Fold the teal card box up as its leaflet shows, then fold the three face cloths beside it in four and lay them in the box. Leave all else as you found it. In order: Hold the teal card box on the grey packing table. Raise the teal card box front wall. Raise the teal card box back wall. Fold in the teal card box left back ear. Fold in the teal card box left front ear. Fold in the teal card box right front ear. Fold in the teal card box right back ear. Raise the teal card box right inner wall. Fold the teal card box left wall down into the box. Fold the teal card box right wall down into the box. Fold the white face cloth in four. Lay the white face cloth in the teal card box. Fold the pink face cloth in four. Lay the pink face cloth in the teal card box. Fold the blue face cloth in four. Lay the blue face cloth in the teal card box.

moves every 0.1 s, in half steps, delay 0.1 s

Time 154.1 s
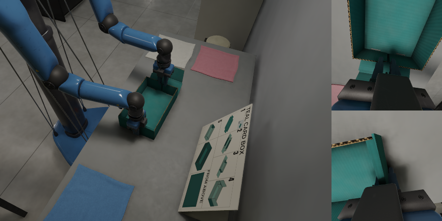C553 R480733390500600500460500408013e403660406 L510717456502600499408502540021e441659498

R501500502
R501500504
R501500504498500501500
R502500503
hold
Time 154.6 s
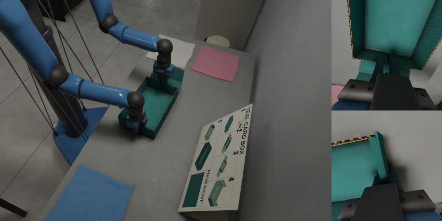C553 R480733391500600499460499408021e403660406 L510717456502600500408502540021e441659499

hold
R502500499500500500497
R502500499500500500496
hold
R503502500500500500503
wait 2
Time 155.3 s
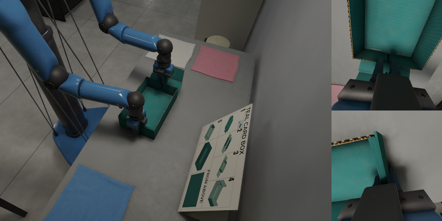C553 R480733391500600499460499408018e403660406 L510717456502600500408502540021e441659498

hold
hold
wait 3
R500500500
R497498500
hold
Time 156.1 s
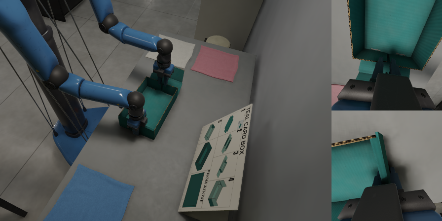C553 R480733391500600499460499408021e403660406 L510717456502600500408502540021e441659498

hold
hold
R494494502505498511500
R489490505508498521500
R489490505509500523500
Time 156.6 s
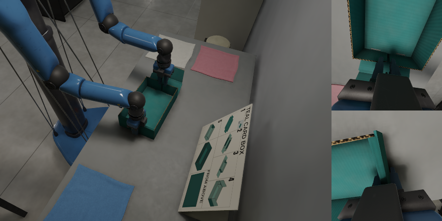C553 R479732392495600502461500408021e404660406 L510717456502600500408502540021e441659498

R488492504509500523500
R488492504511500525500
R489494505511500525500
R488496504509500523500
R490498503509500523500
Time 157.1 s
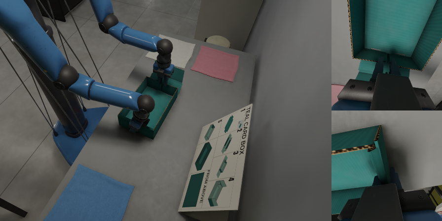C553 R476730393473596511461500408021e414657403 L510717456502600500408502540020e441659499

R494498502506500515500
hold
hold
R500502500498500501494
hold
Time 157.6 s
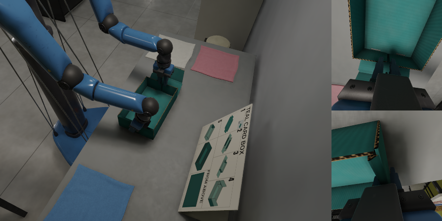C553 R474730393466593515460500408021e419655402 L510717456502600499408502540021e441659498

hold
hold
hold
R500502500501500502494
hold
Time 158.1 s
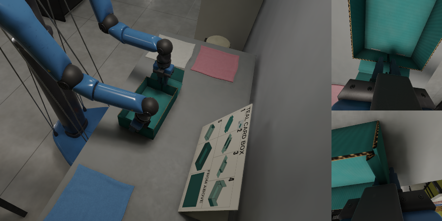C553 R474730393466593515460500408016e419655402 L510717456502600500408502540021e441659498

hold
R501502502498498501495
R500502500498498501495
R500502500500500503504
hold
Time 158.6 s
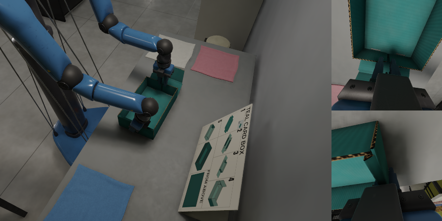C553 R474730393466593515460500408014e419655401 L510717456502600500408502540021e441659498

hold
hold
R500502500500498500504
hold
hold
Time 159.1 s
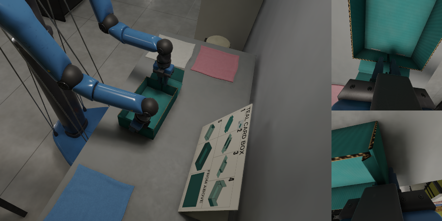C553 R474730393466593515460500409013e419655401 L510717456502600499408502540021e441659499

hold
R500502500500498503500
hold
hold
R500506500
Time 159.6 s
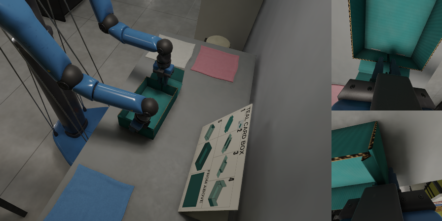C553 R474730393466593515459500409013e419655401 L510717456502600499408502540021e441659499

R500508500
R500510500
R500514500
R500516500
R500520500
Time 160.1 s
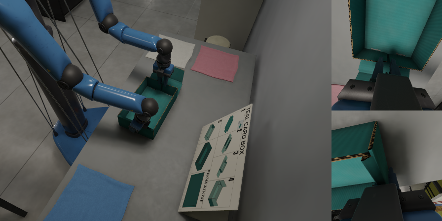C553 R474730393466593515459500409013e419655401 L510717456502600499408503540021e441659498

R500522500
R500524500
R500526500
R500528500
R498530501
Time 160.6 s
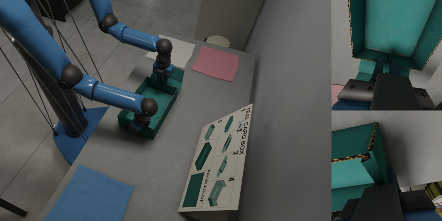C553 R475731393468594514460500409013e419655401 L509717456503600499408503540021e441659498

R498530501502498506500
hold
hold
hold
R497528502504498509506
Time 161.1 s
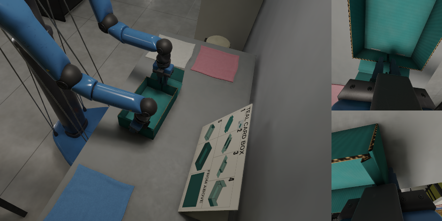C553 R475731393469594514460500408013e419655401 L509717456503600499408503540020e441659498

hold
R495530504
hold
R492532503503498510500
R492534503
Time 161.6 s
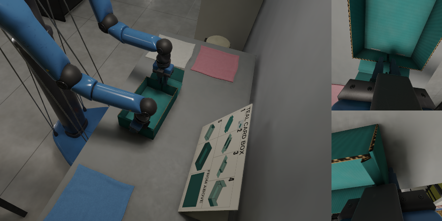C553 R475731393470594513460500408014e418655402 L509717456502600499408503540020e441659498

R491534504
R489534505
R489534505
L501510502
R489534505
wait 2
R488534504503498515504
R488534504502500516500
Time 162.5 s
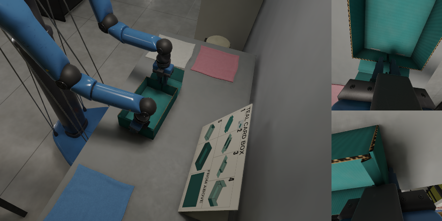C553 R475732393471595513460500408013e418656402 L509717457502600499408502540020e441659498

R487534502499500516500
R486534501497498517500
R486534501496498518500
R486534498494498519500
R486532498493498520500
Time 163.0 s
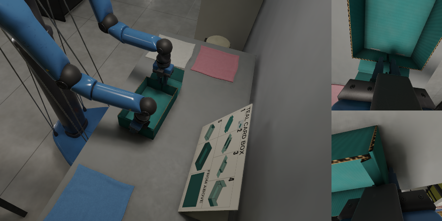C553 R475732392470595511459498409014e418656402 L509717457502600499408502540020e441659498

R485532496493498520500
R486532498494498519504
hold
R486532498496496518504
hold
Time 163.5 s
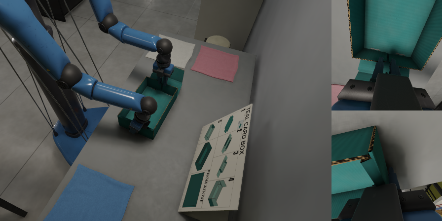C553 R475732392469595509459495409015e418656402 L509717457502600499408502540020e441659498

hold
R486530501497496517504
hold
hold
hold
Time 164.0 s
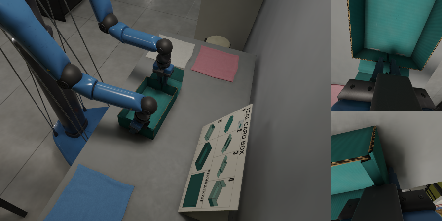C553 R475732392469595508459495409015e418656402 L509717457502600499408502540020e441659498

hold
R486530501500498517510
R486530501502498516505
R488530504506498515500
R488530507508498514500
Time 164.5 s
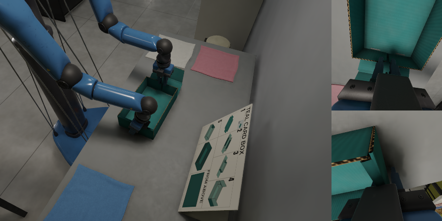C553 R475732392469595508459494409023e419655402 L509717457502600499408502540020e441659498

R486528505509498516500
R485528506510498517500
R486526508511498519500
R486526508511498519500
R485526506510498520500
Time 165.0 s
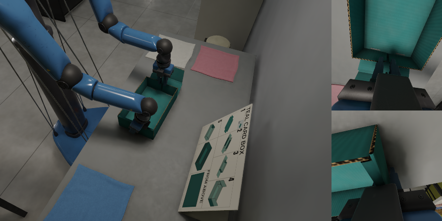C553 R475732393469594512460498409020e419655402 L509717457502600499408502540020e441659498

hold
hold
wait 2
R486526505 L504484502501502502500
R486524505 L505462504501502502513
R486522505 L508456501499490498500
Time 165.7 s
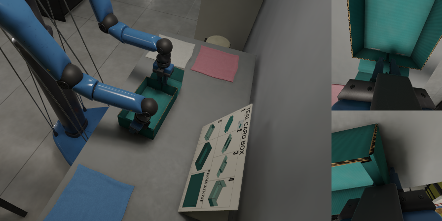C553 R475732393468594513460498408020e419655402 L509716457502600500409502541021e441659499

R486520505 L510464503496474495500
R486520505 L509472506496466495500
R486518505 L508474507496466495500
L508476507495466494500
R488518504 L508476507494466495517
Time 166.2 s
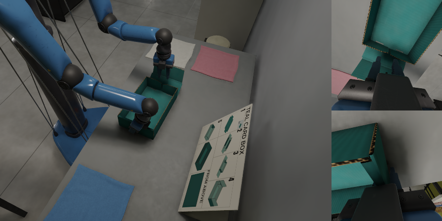C553 R474731393466593513460498408020e420655401 L511704459507600497402507516033e439660500

L507480510493466498500
L509482513494468499500
L511486515494468502500
L510486517491466504500
L511488519491466504500
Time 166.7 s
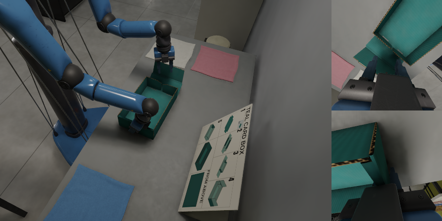C553 R474731393466593513460498408020e420655401 L512699462510599494401509487050e438660502

L511488519492466503500
L510488517492468506500
L511490519492468506500
L513492518489468505500
L513494518489468508500
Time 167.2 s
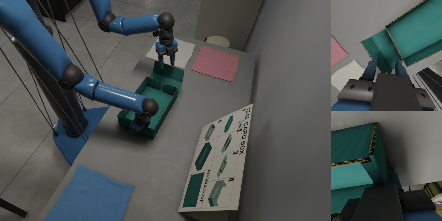C553 R474731393466593513460498408020e420655401 L514695468509599488410503456050e439660503

L513496518487470509500
L513500518487470509500
L513502518488470511500
L513500518485470511500
L513498518485470511500
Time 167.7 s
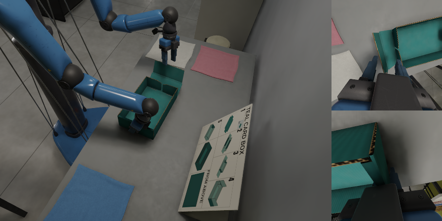C553 R474731393466593513460498408020e420655401 L517694473505598478428489432050e441660505

L513500518485470511500
L514502519485470511500
L514504522487472512500
L517510527485484516500
L519520533481496521500
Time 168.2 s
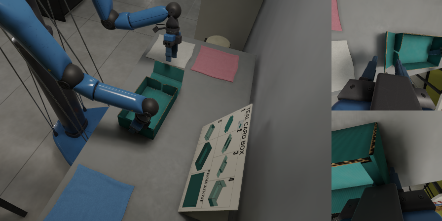C553 R474731393466593513460498408020e420655401 L520694479503594466451471417050e442660508

L520528535479502525500
L520536530477504527500
L514546519478504528500
L508552507482502526500
L500554493487500519500
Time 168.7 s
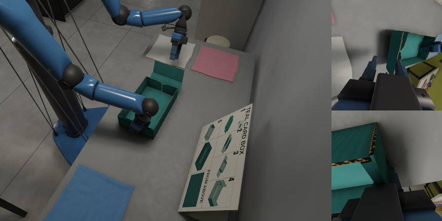C553 R474731393466593513460498408020e420655401 L524702487481583448462445426050e456655513

L495552484493500510500
L498532487498500504500
hold
hold
L496506488
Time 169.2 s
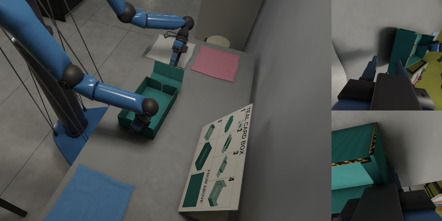C553 R474731393466593513460498408020e420655401 L523712486473577442467436430050e461653514

L489508475
L488508469498500501500
L490506470
L490504470
L490500470
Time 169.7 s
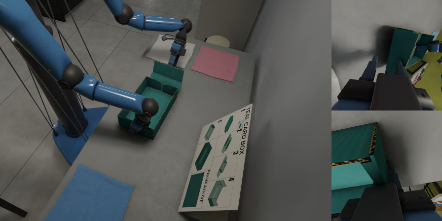C553 R474731393466593513460498408020e420655401 L520713480473577442467436431050e458654512

L490498470
L490498470
L489500468
L489500468
L490500470
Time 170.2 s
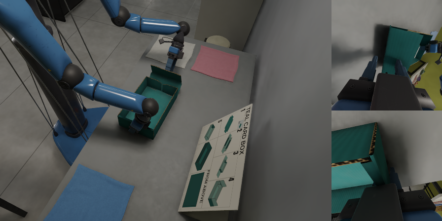C553 R474731393466593513460498408020e420655401 L516712471473577442467436431050e453656509

L490502470
L490504470
L489504468
L490506470
L490506470503500500500
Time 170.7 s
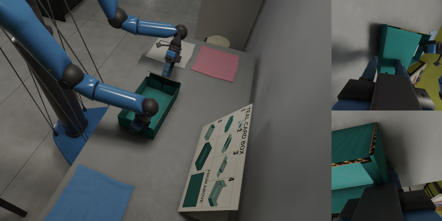C553 R474731393466593513460498408020e420655401 L513712464473577442468436431050e450657507

L490508470504500499500
L490508473508500497500
L492508476512500496500
L493508478515500494500
L496508481517500493500
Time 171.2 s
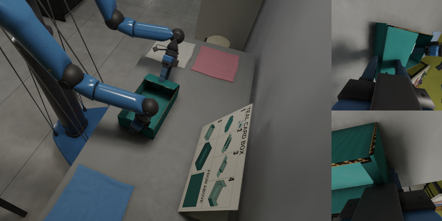C553 R474731393466593513460498408020e420655401 L509713457475580446466441427050e447658505

L497508485517500493500
L499506488517500493500
L499506491517500493500
L500506493517500493500
L502506496517500493500
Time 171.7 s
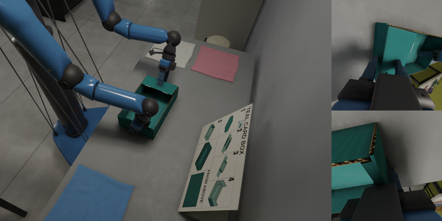C553 R474731393466593513460498408020e420655401 L508714454482590460462456419050e443659503

L502508496516500495500
L502508496516500495500
L503506498517500493500
L503504498517502493500
hold
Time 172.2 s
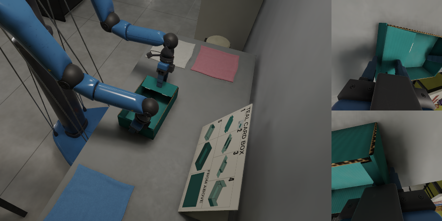C553 R474731393466593513460498408020e420655401 L508715454488596474460471413050e442659501

L503504498503500498500
hold
hold
L503506498506500501500
L500508497513500501500
